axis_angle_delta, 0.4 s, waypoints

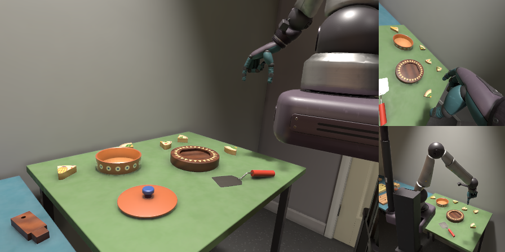R 322 -327 334, 0 0 -100, 100 0 0, 56, tips 15 -1 124, 15 95 125, 6 43 74, -10 40 66, -21 39 60. Base. Camera 64 567 354, 50 -83 -24, -85 -53 7

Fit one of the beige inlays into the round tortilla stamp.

position: 8.3 -1.3 -6.1; rotation: -0.40 -0.07 0.92 7.7; gripper: 3.3; thumb: 0.0 2.0 0.0; index: 0.1 -2.0 0.0; middle: 0.0 0.0 -0.1; ring: 0.0 0.0 -0.1; little: 0.0 0.0 -0.1
